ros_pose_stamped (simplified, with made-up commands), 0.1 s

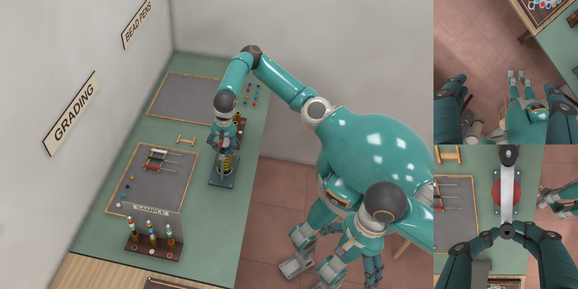R 380 -364 211, 0 0 -100, -75 66 0, 19, tips 0 -18 144, 12 18 146, -12 18 146. L 431 218 444, 0 0 -100, 0 -100 0, 126, tips 0 75 145, 12 -74 147, -12 -74 147. Base. Camera 878 341 1222, -37 -55 -75, -84 54 2
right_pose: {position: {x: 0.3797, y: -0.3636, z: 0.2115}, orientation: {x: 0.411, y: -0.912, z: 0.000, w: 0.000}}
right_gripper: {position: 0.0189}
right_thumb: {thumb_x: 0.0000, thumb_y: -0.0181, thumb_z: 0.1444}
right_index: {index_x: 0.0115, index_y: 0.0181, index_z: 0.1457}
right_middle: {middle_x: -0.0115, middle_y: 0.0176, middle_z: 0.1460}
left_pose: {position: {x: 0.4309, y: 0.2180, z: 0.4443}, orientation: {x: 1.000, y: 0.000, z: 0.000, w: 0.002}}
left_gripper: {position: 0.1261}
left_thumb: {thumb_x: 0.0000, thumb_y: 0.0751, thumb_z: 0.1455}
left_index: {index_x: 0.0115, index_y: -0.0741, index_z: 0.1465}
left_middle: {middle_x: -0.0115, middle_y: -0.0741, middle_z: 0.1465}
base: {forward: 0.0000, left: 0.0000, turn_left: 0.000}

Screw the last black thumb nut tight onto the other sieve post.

right_pose: {position: {x: 0.3795, y: -0.3641, z: 0.2044}, orientation: {x: 0.411, y: -0.912, z: 0.000, w: 0.000}}
right_gripper: {position: 0.0044}
right_thumb: {thumb_x: 0.0000, thumb_y: -0.0083, thumb_z: 0.1411}
right_index: {index_x: 0.0115, index_y: 0.0094, index_z: 0.1428}
right_middle: {middle_x: -0.0115, middle_y: 0.0081, middle_z: 0.1428}
left_pose: {position: {x: 0.4310, y: 0.2180, z: 0.4441}, orientation: {x: 1.000, y: 0.000, z: 0.000, w: 0.002}}
